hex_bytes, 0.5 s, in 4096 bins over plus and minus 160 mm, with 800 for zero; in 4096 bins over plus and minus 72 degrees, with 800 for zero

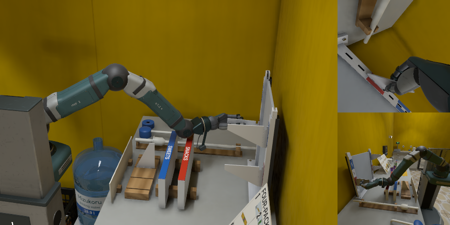R 296 777 1465, 91 -14 -38, 38 0 92, 0, tips 14 30 126, 20 41 115, 5 42 111. Base. Camera 965, 0 45 89, 100 0 0

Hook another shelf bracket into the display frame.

7F17E880A800800800F5E7D36148A08098BE8738008A4859800800800
